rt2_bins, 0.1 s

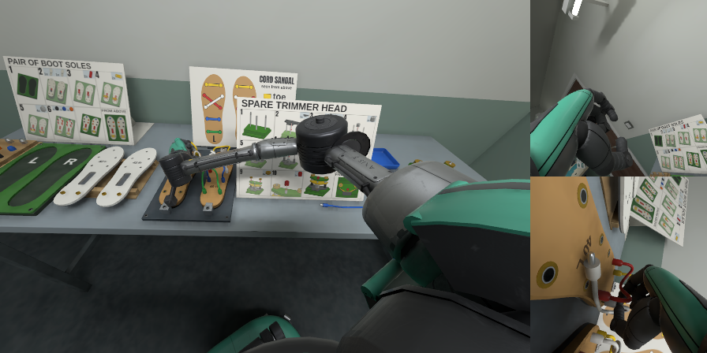R 664 -105 57, 49 -70 -53, 84 54 6, 0, tips 17 39 106, 19 53 108, 7 45 63, -11 44 55, -22 42 51. L 475 231 586, 76 0 -66, -66 0 -76, 15, tips 17 -25 107, 17 -68 108, 7 -43 75, -10 -40 66, -21 -39 60. Base. Head -30 38. Camera 125 -44 455, 60 -40 -70, -50 -86 6

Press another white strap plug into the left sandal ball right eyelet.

0 128 128 126 128 128 128 255 128 128 128 128 128 128 128 128 128 128 128 128 128 128 128 128 128 128 128 128 128 214 128 128 128 128 128 128 128 128 128 128 128 128 128 128 128 128 128 128 128 128
